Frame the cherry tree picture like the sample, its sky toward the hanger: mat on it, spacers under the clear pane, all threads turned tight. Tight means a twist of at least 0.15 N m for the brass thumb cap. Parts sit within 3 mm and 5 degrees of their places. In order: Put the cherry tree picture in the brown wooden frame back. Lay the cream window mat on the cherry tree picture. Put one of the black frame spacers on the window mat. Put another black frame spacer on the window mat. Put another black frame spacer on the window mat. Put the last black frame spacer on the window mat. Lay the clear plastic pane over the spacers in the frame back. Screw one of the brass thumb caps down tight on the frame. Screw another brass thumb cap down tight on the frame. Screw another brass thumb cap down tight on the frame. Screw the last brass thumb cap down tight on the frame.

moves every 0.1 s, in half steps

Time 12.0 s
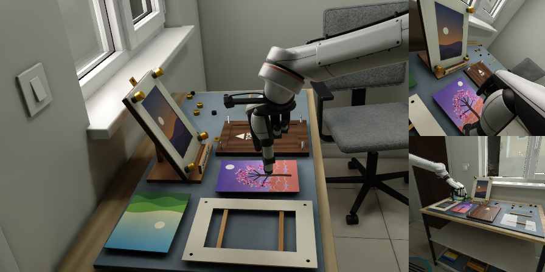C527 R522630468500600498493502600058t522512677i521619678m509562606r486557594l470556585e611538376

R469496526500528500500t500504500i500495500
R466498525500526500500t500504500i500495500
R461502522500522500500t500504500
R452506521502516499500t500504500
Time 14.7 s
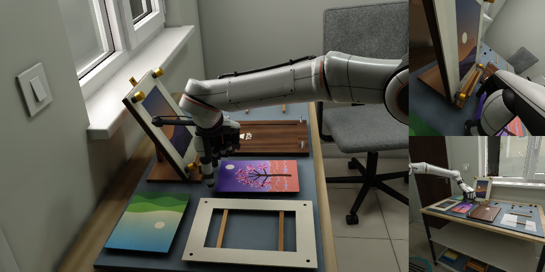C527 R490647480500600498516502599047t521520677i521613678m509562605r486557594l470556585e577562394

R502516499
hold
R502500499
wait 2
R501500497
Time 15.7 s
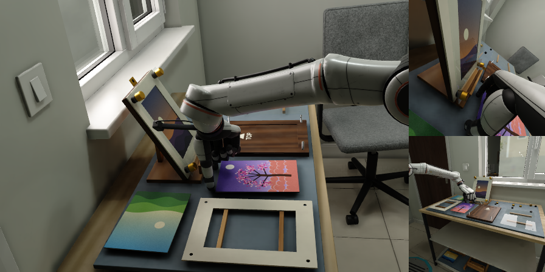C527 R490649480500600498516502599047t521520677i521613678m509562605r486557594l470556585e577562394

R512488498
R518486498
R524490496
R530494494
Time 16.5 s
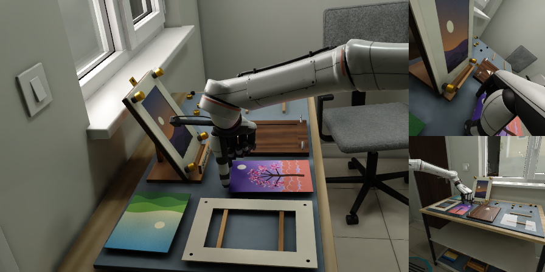C527 R501646478500600498515502599047t521520677i521613678m509562605r486557594l470556585e584555391

R531496493
R533496492
R533498492
R542500493
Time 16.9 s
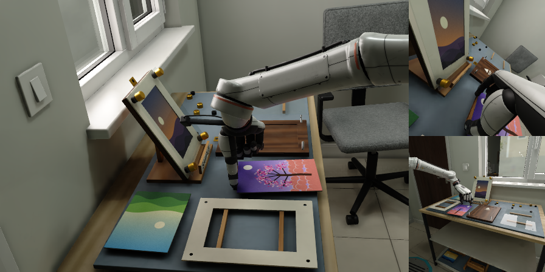C527 R506646477498600498513502599047t521520677i527615679m509562605r486557594l470556585e589551389

R552500492i495498500
R556500490i496498500
R545502490499504498500
R545500490i500500499
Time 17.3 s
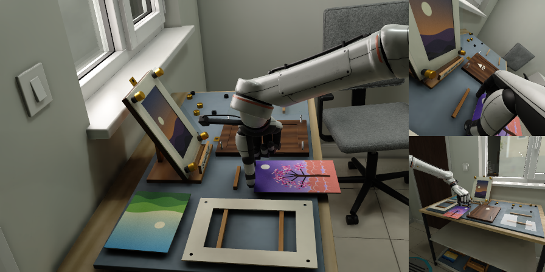C527 R517646475499600498515502599046t521520677i521612678m509562605r486557594l470556585e596546386

R543500491i500501500
R533500492i500501500
R521500494
R514498497
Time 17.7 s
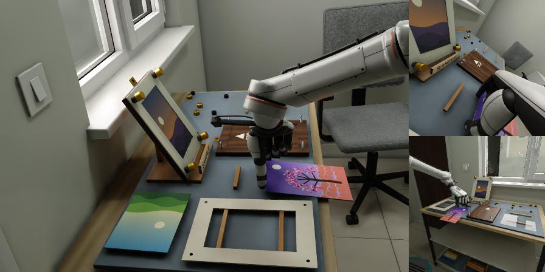C527 R523647474499600498516502599047t521520677i521613678m509562605r486557594l470556585e600543384

R508496499
R502492499
R497486499
R499472498
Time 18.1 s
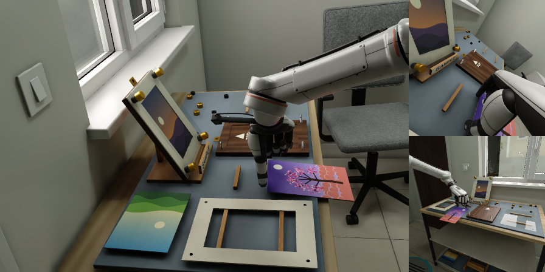C527 R523645474500600498516502599047t521520677i521613678m509562605r486557594l470556585e601543383

R502460499
R504456499
R506462498
R506476498
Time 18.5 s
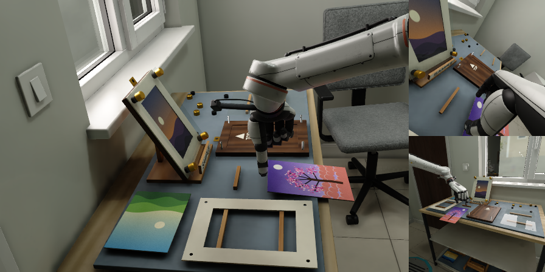C527 R524636474500600498516502599047t521520677i521613678m509562605r486557594l470556585e603542382

hold
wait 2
R502498499
Rt500496501i501505501m500500506
Rt500486502i505516502m499504529
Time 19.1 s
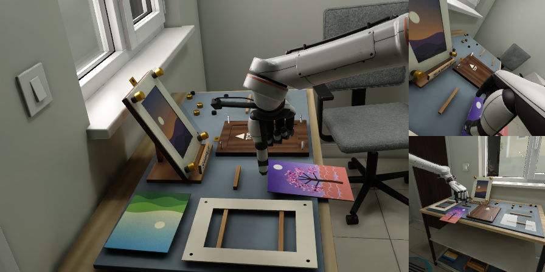C527 R524636474500600498516502599051t521517677i522616679m509562610r486557594l470556585e603542381

Rt500475500i509527500m498534559
Rt500472498i508526498m500567561
Rt500479497i508515498m502579539
Ri504506499m502546514
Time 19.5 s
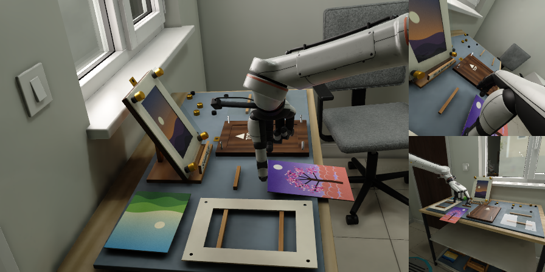C527 R524636474500600498516502599132t521486676i532645678m508635678r486557594l470556585e603542381

Rt500496499i503504499m501524501
Rm500509499
R504498499t500501500i500501500m500505499
R516498498496508506500
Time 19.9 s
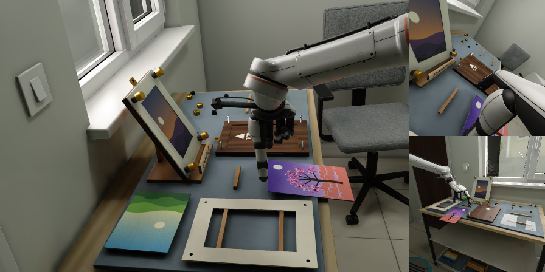C527 R525636474499600498516502599136t521485675i534648677m509647678r486557594l470556585e604542381

R531496497491516512500t500502501i500496501m500497500
R539496496489520517500t500503501
R540496494489522517500t500506501m500497500
R543496495487522517500t500504501m500499500
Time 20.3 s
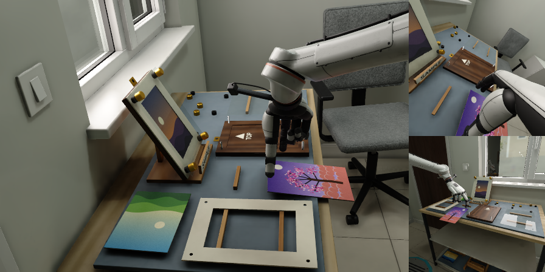C527 R532636472486599491531513594134t521489676i534644678m509644678r486557594l470556585e609540380

R543496495487522517500t500511503i500496502m500495501r500500497l500500497
R543496495488522515500t500503500i500495500m500495500r499500500l500500499
R542496493488522515500m500495500r500500501
R543496495486522516500m500496500l500500501
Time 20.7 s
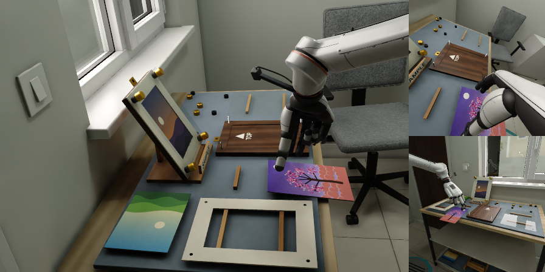C527 R540635471471595485544527586125t521493677i534639678m509639678r486557594l470556584e616537377

R543498495487522517500t500502499i500497499m500495500
R542498493487522517500t500506499i500496500m500495500
R542496493488522515500t500507499i500495500m500495500
R542498493488520515500t500504500i500495500m500496500
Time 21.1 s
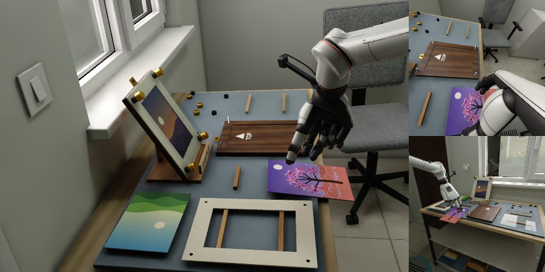C527 R549634470457588483553541574112t522500677i533634678m509633678r486557594l469556584e621536374

R542500493486520516500t500504500i500497500r500500499
R542498493486522516500t500513501i500493501m500493500r500500496l501500498
R542498493488522515500t500504500i500496500m500496500r499500500l501500500
R544500493488522515500t500503500i500496500m500496500r500500501
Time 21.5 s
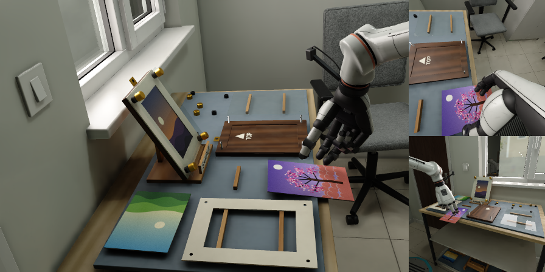C527 R557634469443580483558554561098t522508677i533627678m509627678r486557593l470556583e626535370

R542500493488522515500t500501499i500497499m500496500
R542500491487522517500i500496500l500500501
R540498492487522517500t500502500i500498500m500498500
R540498492488522515500t500512500i500493500m500493499r500500497l500500498
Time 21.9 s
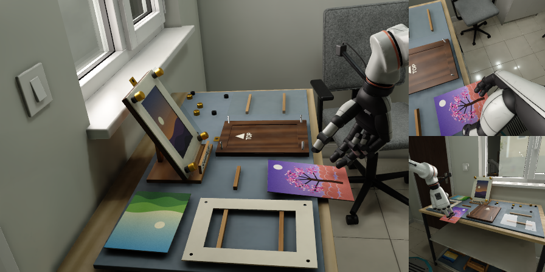C527 R565633467430570487559567545092t522510677i533624678m509623678r486557594l470555585e629535366

R542500491488522515500t500505500i500495500m500495500r499500500l501500500
R542500491486522516500t500504500i500495500m500495500r500500501
R542500491486520516500t500504500i500497500m500497500r500500501l500500501
R539500490488520515500t500514499i500493500m500493499r500501497l500501497
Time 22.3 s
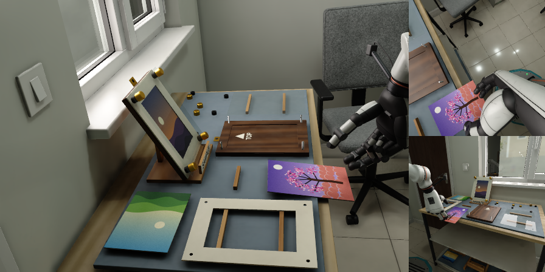C527 R574633466420560493556578528077t522518677i533617678m508617678r486557594l470555584e631534362

R539500490489522517500t500503500i500496500m500496500r499500500l500500501
R539500490487522517500t499500500i500499500m500499500r500500501l500500501
R540500492486522516500t500504500i500496500m500497500r500500499l501500500
R539502490486522516500t500501500i500498500m501498500r500500501l501500500
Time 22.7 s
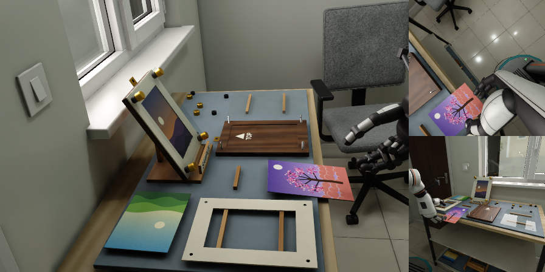C527 R582632465413549503549587511066t521525676i533612678m508612677r486557592l470556584e632534359

R537504491488520515500t500503500i500495500m501496501
R531510491490518514500i500495500m500496501
R525514493491516512500t500503500m500495500
R519522495493512509500t500503500i500495500m500495500
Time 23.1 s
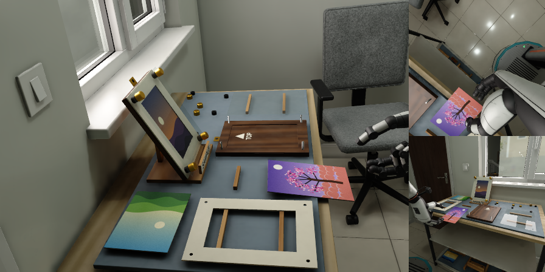C527 R588634463409540512540592498059t521527676i533607678m509607678r486557594l470556584e632534357

R513528495494508506500t500505499m500497499r500500499l500500499
R508534497495506504500t501514498i500493499m500493498r500500496l500500497
R502538499498504501500t500502500i500496500m500496500r501500500l500500501
R496544499498502501500t500501501i500496500m500497501r500500501l500500501
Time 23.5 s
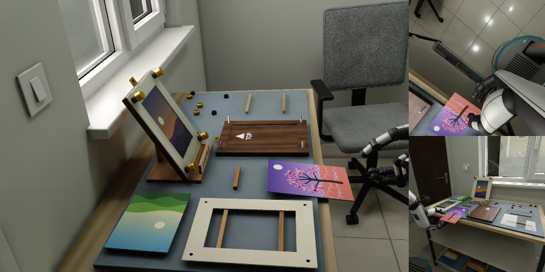C527 R590642463408538514537593494045t522535676i533601678m509601677r486557592l470555584e632534361

R494548500500502500500t499499501i500497500m500497501
R494548500i500496500m500496500
R494546500t500504500i500496500m500495500
R496534499t500502500i501500500m500499500
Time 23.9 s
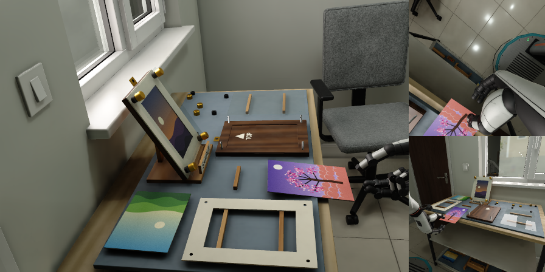C527 R588652464408537514537593494039t521536676i533596678m509597678r486557593l469556584e632535368

R497522499t501510498i500497499m500496499r500501498l501500498
R499510498t500501500i500499500m500499500r500500501l501500500
Rt500504500i500498500m500498500r500500499
Rt500510498i499495499m500494498r500500497l500501498
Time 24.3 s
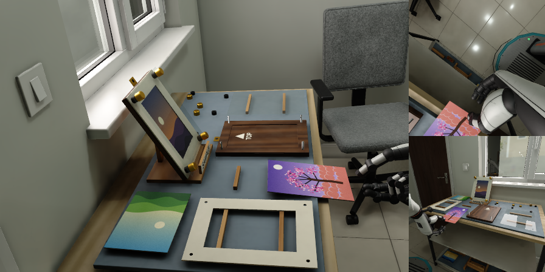C527 R588654463408537515537593494033t522540676i534595678m509595677r486557593l470556584e632535370

Rt500499500i500501500m500499500r500500501l500500501
Rt499495501i500501501m500502501
Rl500499502
R498500501
